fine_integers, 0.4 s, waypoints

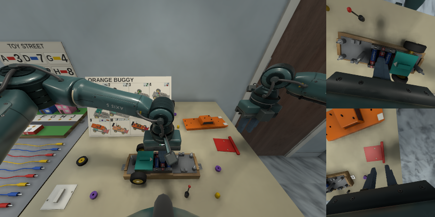R 420 -318 133, 1 0 -100, 2 -100 0, 25. L 340 3 68, 0 0 -100, -2 100 0, 0. Base. Head 0 35. Camera 117 0 442, 82 0 -57, 0 -100 0
42040,-31800,13345,31403,316,136,2500,34013,264,6803,290,-31391,40,0,0,0,0,9,6096

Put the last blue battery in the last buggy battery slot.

42039,-31801,13340,31404,316,135,2500,34017,316,5255,298,-31383,35,0,-19,-12,0,38,6104
